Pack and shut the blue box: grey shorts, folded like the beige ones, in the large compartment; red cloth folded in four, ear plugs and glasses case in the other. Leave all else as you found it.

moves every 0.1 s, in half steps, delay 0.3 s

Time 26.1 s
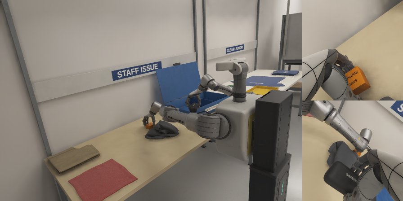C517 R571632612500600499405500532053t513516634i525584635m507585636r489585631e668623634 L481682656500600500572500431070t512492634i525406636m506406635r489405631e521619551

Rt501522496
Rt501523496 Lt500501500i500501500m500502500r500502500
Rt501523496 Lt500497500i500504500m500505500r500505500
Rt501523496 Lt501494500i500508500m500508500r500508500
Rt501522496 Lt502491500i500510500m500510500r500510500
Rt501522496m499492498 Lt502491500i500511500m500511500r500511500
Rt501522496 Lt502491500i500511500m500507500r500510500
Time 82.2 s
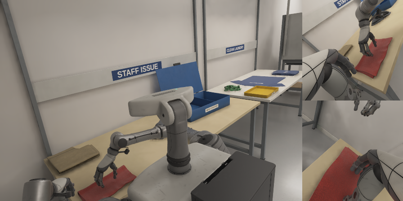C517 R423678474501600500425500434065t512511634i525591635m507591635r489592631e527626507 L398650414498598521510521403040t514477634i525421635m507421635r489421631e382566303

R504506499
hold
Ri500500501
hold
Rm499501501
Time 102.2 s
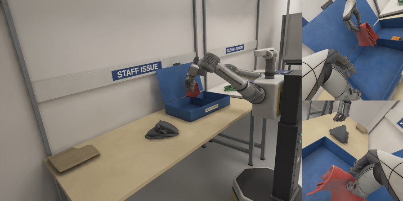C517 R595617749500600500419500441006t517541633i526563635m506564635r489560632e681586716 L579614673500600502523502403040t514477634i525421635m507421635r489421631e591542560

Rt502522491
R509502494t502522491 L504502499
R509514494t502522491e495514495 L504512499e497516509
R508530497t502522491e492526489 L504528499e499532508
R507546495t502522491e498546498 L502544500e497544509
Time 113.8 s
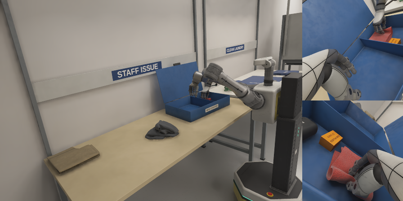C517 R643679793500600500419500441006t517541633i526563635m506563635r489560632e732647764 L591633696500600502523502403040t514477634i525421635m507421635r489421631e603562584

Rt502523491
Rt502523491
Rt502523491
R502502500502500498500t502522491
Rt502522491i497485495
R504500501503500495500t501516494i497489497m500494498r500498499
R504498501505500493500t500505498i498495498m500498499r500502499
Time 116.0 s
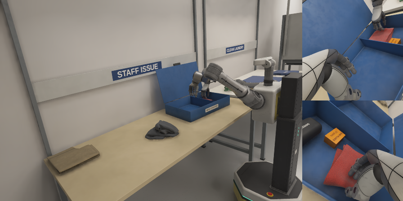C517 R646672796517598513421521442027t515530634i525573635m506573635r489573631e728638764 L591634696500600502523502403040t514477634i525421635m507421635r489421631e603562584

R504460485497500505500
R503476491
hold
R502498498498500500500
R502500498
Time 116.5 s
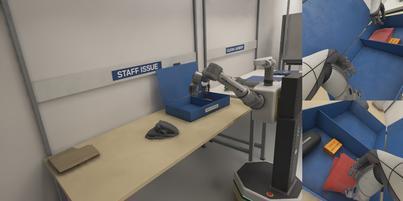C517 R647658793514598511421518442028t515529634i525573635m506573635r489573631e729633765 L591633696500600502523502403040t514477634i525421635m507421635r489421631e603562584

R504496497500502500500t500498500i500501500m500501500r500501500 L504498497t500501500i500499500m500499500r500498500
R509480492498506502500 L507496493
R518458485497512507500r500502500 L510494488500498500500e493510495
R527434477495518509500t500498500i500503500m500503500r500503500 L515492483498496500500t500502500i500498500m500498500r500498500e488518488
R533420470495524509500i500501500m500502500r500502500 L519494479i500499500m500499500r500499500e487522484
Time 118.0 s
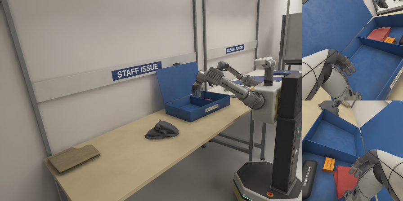C517 R664634777504600502401504484043t514522634i525580635m506581635r488581631e757633771 L598632687500600500526500404051t513483634i525416635m507415635r488415631e601568574

R549492465498532502500t499496500i500504500m500503500r500504500 L508500488t500502500i500498500m500498500r500498500
R550492463498532500500t500499500i500501500m500501500r500501500 L508498488m500499500
R553496465500532500500t499496500i499504500m500504500r500504500 L507498491t500502500i500498500m500498500r500498500
R551496465500530502500t500499500i499500500m500501500r500501500 L505498493m500499500
R544498470498526502500t499496500i500503500m500503500r500503500 L503498495500498500500
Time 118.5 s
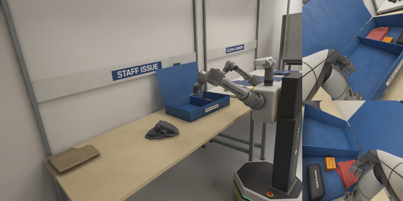C517 R677632768501600501401501515049t513518634i525584635m506584635r488585631e772634771 L600632684500600500527500404055t513485634i525414635m507413635r488413631e601569571

R531498478498518500500 L503498495
R516498489500510498500
Ri500501500 L500500498
hold
hold
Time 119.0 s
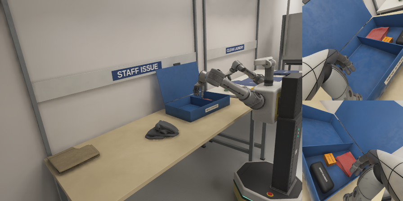C517 R688632761499600500408499538056t513515634i525587635m507587636r488588631e783631769 L601632683500600500528500404059t512486634i525412635m507412635r488411631e601569570

hold
hold
R500498500
L499498496
R500498500
L502498498
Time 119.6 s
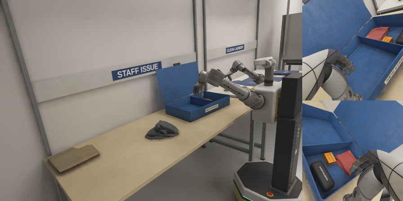C517 R689632760500600500409500540059t512513634i525588635m507588635r488589631e784630769 L601632683500600500528500404059t512486634i525412635m507412635r488411631e601569570

hold
hold
R502496498 L502494498
R502484498e496492501 L502484498e501480506
R502466498e496474501 L500468498e501462506
R502452498e496458501 L502454498e499454506
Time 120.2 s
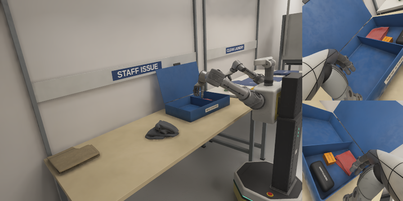C517 R689632761500600500409500540059t512513634i525588635m507588635r488589631e783630769 L601632683500600500528500404059t512486634i525412635m507412635r488411631e601570570

R502444498e496452501 L502444498e501454504
R500446500e496454501 L502446498e501454504
R500452500e498458500 L502452498e499454506
R502456498e498458500 L502456500e499454506
R502458498e500460500 L502458500e499456506
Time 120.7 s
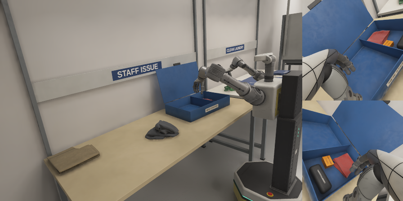C517 R689621760500600500409500540059t512513634i525588635m507588635r488589631e783622769 L600621683500600500528500404059t512486634i525412635m507412635r488411631e602561569

R502458498e500462500 L502460498e499458504
R502460498e500464500 L502460498e499458504
R502468498e502470500 L502468498e497460507
R502484498e502484500 L502482498e497474507
hold
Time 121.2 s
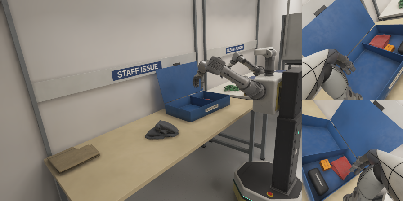C517 R689610761500600500409500540059t512513634i525588635m507588635r488589631e783610769 L600610683500600500528500404059t512486634i525412635m507412635r488411631e602549569

hold
L500498498
hold
R502496498
B499502500
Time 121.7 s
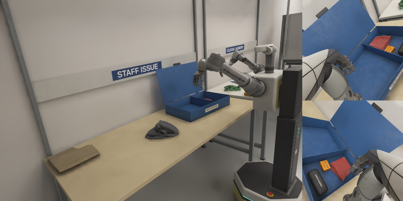C517 R689607761500600500409500540059t512513634i525588635m507588635r488589631e783606769 L600607683500600500528500404059t512486634i525412635m507412635r488411631e601544570

B498507500
B497514500
R499496494500500500500 B496521500
B494527500
B493533500
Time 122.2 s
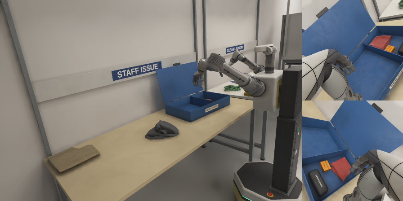C517 R688607760500600500409500540059t512513634i525588635m507588635r488589631e782606768 L600607682500600500528500404059t512486634i525412635m507412635r488411631e601544568

B492538500
B490544500
B489549500
B488554499
B487558499
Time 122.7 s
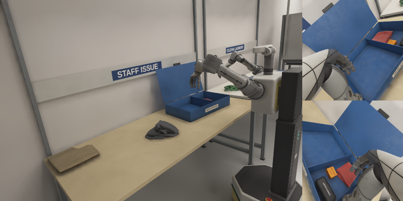C517 R678607746500600500409500540059t512513634i525588635m507588635r488589631e773606756 L589607668500600500528500404059t512486634i525412635m507412635r488411631e591544556

B486562500
B486565500
B486567500
B485570500
B484572500
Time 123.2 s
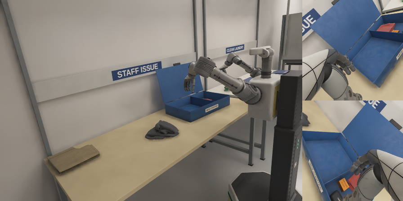C517 R662607723500600500409500540059t512513634i525588635m507588635r488589631e756606731 L573607645500600500528500404059t512486634i525412635m507412635r488411631e574544532

B484573499
B484573500
B484573500
B484573500
B484572499
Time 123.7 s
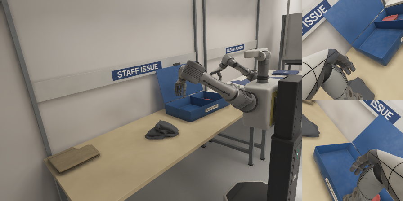C517 R637607689500600500409500541059t512513634i525588635m507588635r488589631e734606701 L548607612500600500528500404059t512486634i525412635m507412635r488411631e551544502

B484570499
R502498498 B485568500
B486565500
B486561500
B487557500
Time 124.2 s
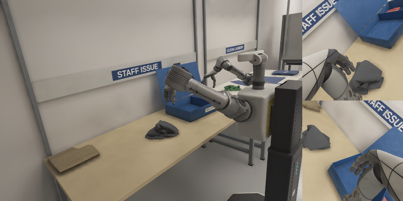C517 R616607661500600500409500541059t512513634i525588635m507588635r488589631e711606669 L527607583500600500528500404059t512486634i525412635m507412635r488411631e528544470

B488553500
B490549500
B491543500
B492538500
B493532500
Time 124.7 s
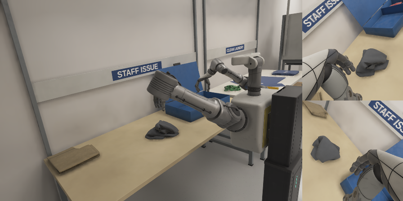C517 R595607632500600500409500541059t512513634i525588635m507588635r488589631e691606643 L506607555500600500528500404059t512486634i525412635m507412635r488411631e508544444

B494526499
B495519500
B497513500
B499507500
hold
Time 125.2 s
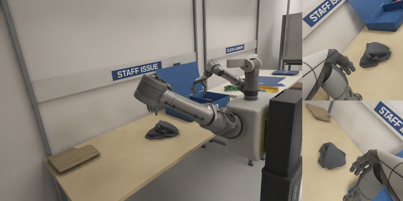C517 R584607618501600500409500541059t512513634i525588635m507588635r488589631e679606627 L495607540500600500528500404059t512486634i525412635m507412635r488411631e497544429

hold
hold
hold
hold
hold
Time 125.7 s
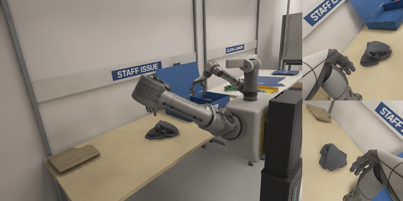C517 R583607616500600500409500541059t512513634i525588635m507588635r488589631e677606624 L494607539500600500528500404059t512486634i525412635m507412635r488411631e494544426

hold
R500502500t500501500
R486514500500496500500
R468532503500494500500i500499500m500499500r500499500
R447552509500490500500t500504500i500497500m500498500
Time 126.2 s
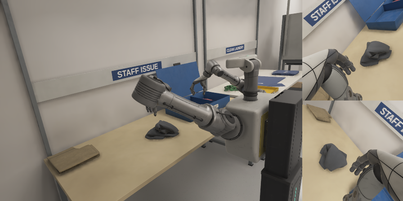C517 R583607616500600500409500541059t512513634i525588635m507588635r488589631e677606624 L494607539500600500528500404059t512486634i525412635m507412635r488411631e494544426

R433568512500486500500t500502500i500498500r500498500
R431574512500486502500t500503500i500498500
R435574509500486502500t500501500m500499500
R439572509502484502500r500499500
R441572508502484502500i500499500m500498500r500498500
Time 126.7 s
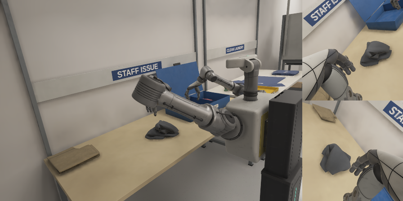C517 R570619619501600499406501533055t513516634i525586635m507587636r488587631e670613625 L494607539500600500528500404059t512486634i525412635m507412635r488411631e494544426

R445572509500486502500t500504500i500498500
R451572508500486502500t500501500m500498500
R454572506500486502500t500504500i500498500r500499500
R458570505502486502500t500500499m500498500r500498500
R462568504502486502500
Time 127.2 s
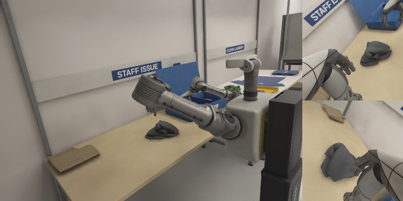C517 R555637621501600499402501521051t513517634i525585635m506585636r488585631e659626624 L494607539500600500528500404059t512486634i525412635m507412635r488411631e494544426

R466568502500486502500t500499500
R468568501
R470570503
R474570502
R478566500
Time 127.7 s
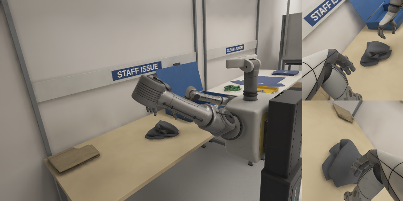C517 R543658623501600499400501507048t513519634i525583636m506583635r488583631e652636621 L494607539500600500528500404059t512486634i525412635m507412635r488411631e494544425

R488556500502500502500
R496546499
R500536500
R502534500
R502530498
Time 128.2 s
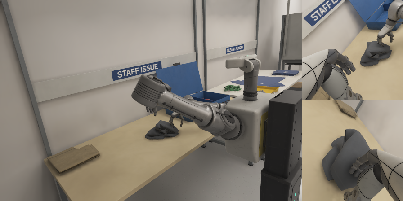C517 R537675623501600500400501507048t513519634i525583636m506582635r488583631e647645617 L494607539500600500528500404059t512486634i525412635m507412635r488411631e494544425

R502524498
R504516499m500501500
R504512499
hold
Rm500502501
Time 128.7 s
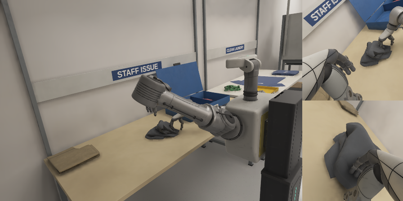C517 R537682623499600500400499507047t513519634i525583635m506581635r488583631e648649614 L494607539500600500528500404059t512486634i525412635m507412635r488411631e494544425

hold
hold
R504510499499500504500t500501500m500501501r500497500
R506510499500500512500t501507499i500497500m500500501r500494500
R508510499500500514500t500502500i500499500r500499500
R506508499500500512500t501504500i500496500m500497501r500498500
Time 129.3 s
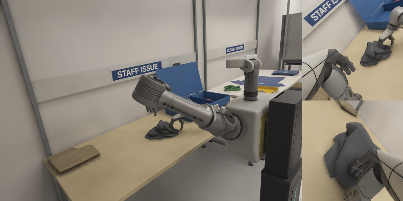C517 R537682623498600501400498507047t513519634i525582635m506581635r488583631e649650614 L494607539500600500528500404059t512486634i525412635m507412635r488411631e494544426

Rt500503500i500495500m500496500r500497500
Rm500496500
Rt500506499m500499500r500496500
R502506500t501517496i499492498m500496499r500496500
Rt502527492i499486496m500493498
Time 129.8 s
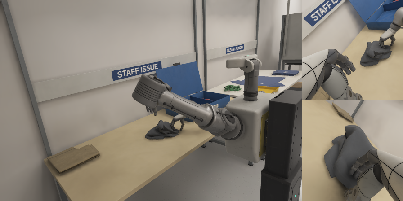C517 R537683623488599501401488507039t514523634i525578635m506577635r488577631e654654612 L494607538500600500528500404059t512486634i525412635m507412635r488411631e494544426

Rt502524492i499486496m500493498r500497500
Rt500516495i499489497m500494499r500497500
Rt499508499i499493499m500495500r500496500
Rt499506499i500493499m500495500r500496500
Rt499507498i500492498m500494499r500495500
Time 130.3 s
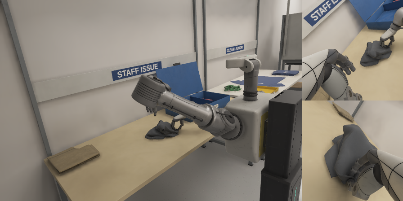C517 R537684623488599501401488507006t518546628i524566632m506571633r488573631e654654612 L494607539500600500528500404059t512486634i525412635m507412635r488411631e494544426

Rt499508497i500491498m500493499r500495500
Rt499509497
Rt500511496i499490497m500493498r500496500
Rt500512495i498489496m500492497r500496500
Rt500513494
Rt500513495
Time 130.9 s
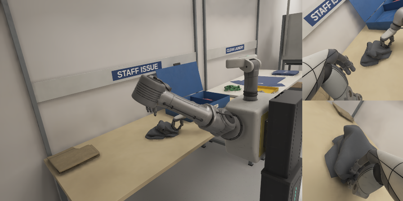C517 R537683623488599501401488507001t519548629i525564634m506567634r488565632e654654612 L494607539500600500528500404059t512486634i525412635m507412635r488411631e494544426

Rt500513495i499488496
Rt500513495r500498499
Rt500514494m499492497
Rt500514494i498487496r500497499
Rt500514494
Rt501514493m500491497
Rt501515493r500498500
Rt501516493i499487495
R502502502500500500500t501516493r500498500
R504494499t501516493i499486495m500491497r500497499
R504482499500500500500t501516493
R504466497500500502500t501516493
R503452495501500504500t501517492m500491496
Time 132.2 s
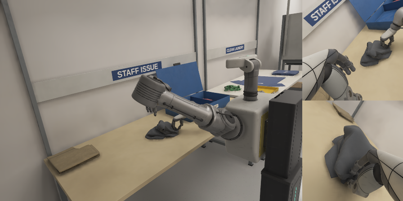C517 R537683623488599501401487507000t518548630i524563635m506565635r488562632e654654612 L494607539500600500528500404059t512486634i525412635m507412635r488411631e494544426

R505446495501500506500t501518492i498486494r500499500
R505446495499500506500t501518492
R505448495499500504500t501518492m499491496
R503448495501500504500t501518492r500499500
R504448497501500504500t501517493
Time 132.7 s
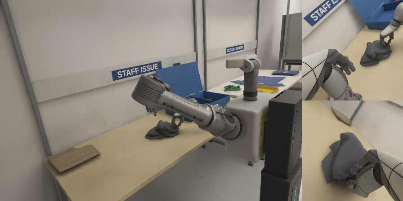C517 R537674623485599502401485507000t518547631i525562635m507564635r488559631e655651614 L494607539500600500528500404059t512486634i525412635m507412635r488411631e494544426

R503448495499500504500t501517492
R505458495499500504500t501517492m500493497
R504470497t501517492
R502484498t501518492
Rt501518492i497485494r500499500
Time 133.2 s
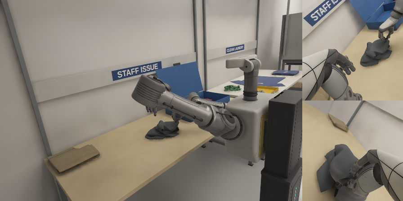C517 R538661622481598501402481507000t518548631i526562635m506561634r488558631e655646617 L494607539500600500528500404059t512486634i525412635m507412635r488411631e494544426

R502498498t501518492
Rt501518492
Rt501518492i496485494
R502498500t501518492m500492497
Rt501518491
Rt501518491i497484494
Rt501518492r500499500
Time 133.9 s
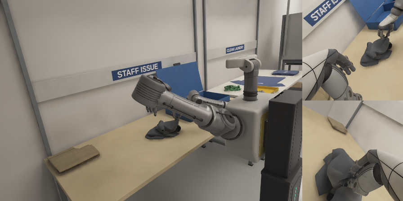C517 R538657621480598501402480507000t519549631i526562635m506561635r488557631e655644617 L494607539500600500528500404059t512486634i525412635m507412635r488411631e494544426

Rt501519491
Rt502519491i497484493
Rt502519491
R500488498500500502500t502519491 L500498498t500501500i500499500m500499500r500499500
R498474498501500504500t502519491 L497496496502502502500
R494454499501502506500t502519491 L491492493504506501500t500502500i500498500m500498500r500498500
R492434499502502510500t502519491 L486490492506508501500t500502500i500498500m500498500
R490422500502504512500t502519491 L485488493506508501500t500503500i500497500m500497500r500497500
R488418500502504512500t502519491 L485488493506508501500
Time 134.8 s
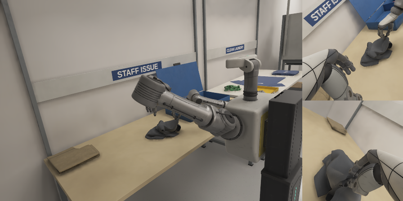C517 R538656621479598501403479507000t518549632i525562635m506560635r488556631e655644618 L494607539500600500528500404060t512487634i525411635m507411635r488411631e494545425

R488418500502504510500t502519491 L483488493508508501500t500503500i500497500m500497500r500497500
R490418500502504512500t502519491 L483488495508508501500
R492420499502502512500t502519491 L485488494506508501500t500503500i500497500m500497500r500497500
R492420499502502512500t502519491m500492496 L485488494507508503500
R492418499502504512500t502519491 L485488496507508503500t500503500i500497500m500497500r500497500
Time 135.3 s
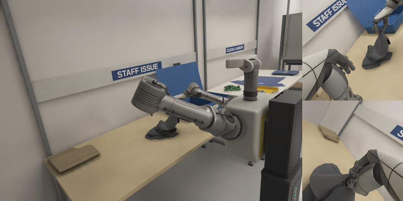C517 R534636622470595503405469510000t518549632i525562635m506561635r488556631e651637620 L489604537499600507520507402067t512490634i525408635m507408635r488407631e494549420

R494420499500504512500t502519491 L485488496506508501500
R496418499500504512500t502519491 L485488496508508501500t500503500i500497500m500497500r500497500
R496418499502504512500t502519491 L485486496508506501500
R496418499502504510500t502519491 L485486496506506501500t500503500i500498500m500498500r500498500
R498420498502502510500t502519491 L486488498506508501500
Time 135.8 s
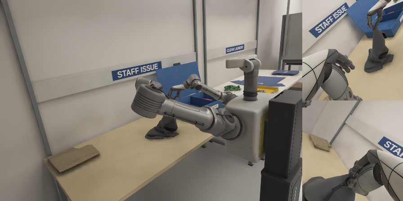C517 R531616622461592505409460512000t518549632i525562635m507561635r488556631e646629622 L485602537499599512513512402074t511493634i525404635m507404635r488403631e493552417

R500420500502502510500t502519491 L486488498506506501500t500502500i500498500m500498500r500498500
R500418500502502510500t502519491 L487488498506506501500
R500416498501502508500t502519491 L488486500508506501500t500502500i500498500m500498500r500498500
R500418498501502508500t502519491 L488486500508506499500
R500418498502502510500t502519491 L486488500508506499500t500502500i500498500m500498500r501498500
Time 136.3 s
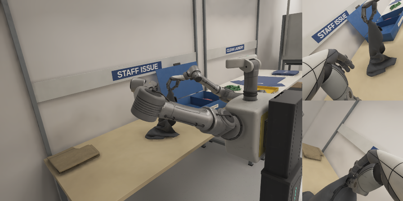C517 R529593622452587508414451514000t518549632i525562635m507561635r488556631e641619624 L479599536499598519506519402080t511497634i525401635m507401635r488400631e493554414

R500418498504504510500t502519491 L486488500506506501500
R500418500503504508500t502519491 L486486500506506501500t500502500i500498500m500498500r500498500
R500418498501502508500t502519491 L488486500506506499500
R502418498502502510500t502519491 L486486500508506499500t500502500i500498500m500498500r500498500
R502418500502502510500t502519491 L486488502508506501500
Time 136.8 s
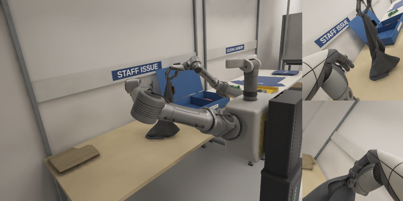C517 R528572622446583510418445515000t518549632i525562635m507561635r488556631e636607624 L475596537501597526500526403086t510500634i525398635m507398635r489398632e493555414

R502416500501502508500t502519491 L486486502508504501500t500502500i500498500m500498500r500498500
R502416498501502508500t502519491 L488486502506504499500
R504418497502502510500t502519491 L489486504506506499500t500502500i500498500m499498500r500498500
R504418497502504510500t502519491 L489488504506506501500
R504416499504504510500t502519491 L487486504508506501500t500502500m500498500r500498500
